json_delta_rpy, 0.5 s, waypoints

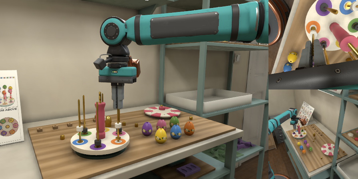R 355 497 171, 0 -1 -100, 51 86 0, 5. Base. Camera -261 583 318, 96 -22 -16, -22 -98 1

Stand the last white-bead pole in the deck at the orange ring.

{"arm": {"position": {"x": -0.3, "y": -0.3, "z": -11.8}, "rotation": {"roll": 0.1, "pitch": -0.1, "yaw": 0.0}, "grip": 0.00}}
